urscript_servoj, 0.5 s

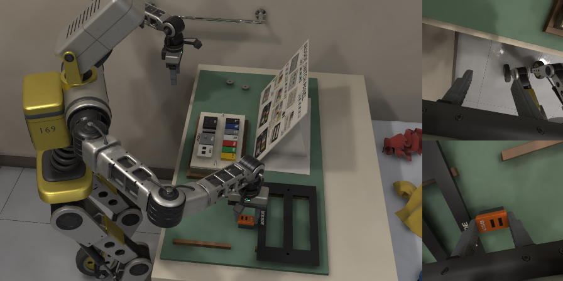R joints 84 62 -96 93 87 -79 -36, 458 -347 52, 0 0 -100, -92 38 0, 47. L joints 109 71 -111 119 -86 84 28, 370 300 130, 0 0 -100, -34 -94 0, 65. Torso joints 402. Base. Camera 99 -1337 1311, 18 72 -67, 97 -24 1
servoj([1.4661, 1.0825, -1.6740, 1.6159, 1.5132, -1.3801, -0.6345]) # right
rq_move(147) # right
servoj([1.8995, 1.2369, -1.9361, 2.0845, -1.5014, 1.4740, 0.4805]) # left
rq_move(105) # left
set_torso([0.402])
set_base([0.000, 0.000, 0.0000])

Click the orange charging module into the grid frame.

servoj([1.6152, 1.0122, -1.6227, 1.7229, 1.5930, -1.5520, -0.4739]) # right
rq_move(170) # right
servoj([1.8998, 1.2357, -1.9407, 2.0832, -1.5026, 1.4702, 0.4800]) # left
set_torso([0.403])
set_base([0.000, 0.000, -0.0001])
